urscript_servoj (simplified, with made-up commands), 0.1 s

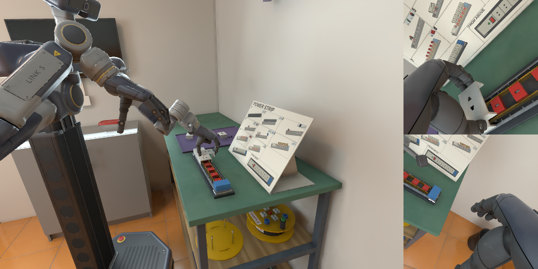R joints 85 81 -42 134 94 -100 35, 322 -262 312, 0 0 -100, 98 17 0, 96, tips 15 -12 123, 21 106 124, 4 106 125, -13 107 122, -28 104 102. L joints 6 43 -61 93 -1 -108 61, 489 47 88, -5 18 -98, -97 -26 0, 49, tips 15 -14 125, 24 -78 125, 6 -79 125, -10 -42 56, -22 -42 51. Torso joints 559. Base. Camera 484 -765 454, -2 95 -33, 100 0 -6
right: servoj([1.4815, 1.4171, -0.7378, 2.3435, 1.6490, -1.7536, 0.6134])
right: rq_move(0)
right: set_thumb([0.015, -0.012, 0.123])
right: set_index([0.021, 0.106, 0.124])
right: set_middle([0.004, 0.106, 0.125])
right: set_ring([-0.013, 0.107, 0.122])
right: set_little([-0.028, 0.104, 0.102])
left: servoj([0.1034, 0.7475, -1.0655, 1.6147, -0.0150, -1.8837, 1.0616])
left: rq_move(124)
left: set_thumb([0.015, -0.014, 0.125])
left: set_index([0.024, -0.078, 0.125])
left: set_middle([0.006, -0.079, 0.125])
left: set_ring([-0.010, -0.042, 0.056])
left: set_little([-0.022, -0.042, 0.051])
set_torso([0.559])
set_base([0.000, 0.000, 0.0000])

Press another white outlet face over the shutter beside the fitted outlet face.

right: servoj([1.4805, 1.4181, -0.7373, 2.3440, 1.6499, -1.7534, 0.6155])
left: servoj([0.0708, 0.7175, -1.0806, 1.5523, -0.0435, -1.8197, 1.1018])
left: rq_move(163)
left: set_thumb([0.018, -0.055, 0.112])
left: set_index([0.022, -0.056, 0.120])
left: set_middle([0.005, -0.057, 0.118])
left: set_little([-0.022, -0.041, 0.051])
set_base([0.000, 0.000, 0.0002])
